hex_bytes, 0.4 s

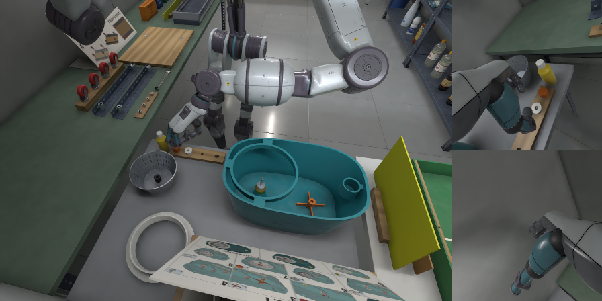R -293 -30 386, 30 43 -85, -92 -11 -37, 119, tips 21 -14 152, 30 130 154, 6 130 155. L -163 668 586, 1 100 0, 79 0 61, 23, tips 24 -28 134, 25 -88 136, 9 -54 93. Camera 749, -2 78 63, 100 2 0

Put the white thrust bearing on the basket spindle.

8008008008008008000008008008008008008008008008007F97F7A5E800800800CFE800800800800800800800800800
